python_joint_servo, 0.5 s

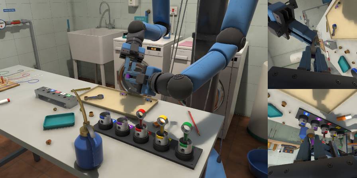R joints -13 -21 123 13 -57 -39, 445 -88 165, 65 34 -68, -66 70 -28, 14. L joints -6 14 65 83 -90 -36, 478 -50 171, -13 -99 -11, 43 5 -90, 14. Torso joints 791. Base. Camera 1036 437 441, -70 -59 -40, -64 77 0
right.servo_j([-0.231, -0.358, 2.152, 0.223, -0.994, -0.680])
right.gripper.move(0.014)
left.servo_j([-0.107, 0.244, 1.139, 1.456, -1.573, -0.623])
left.gripper.move(0.014)
torso.move(0.791)
base.move(0.000, 0.000, 0.000)

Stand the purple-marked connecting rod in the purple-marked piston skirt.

right.servo_j([-0.213, -0.374, 2.186, 0.238, -1.024, -0.704])
right.gripper.move(0.016)
left.servo_j([-0.107, 0.243, 1.141, 1.455, -1.573, -0.623])
left.gripper.move(0.000)
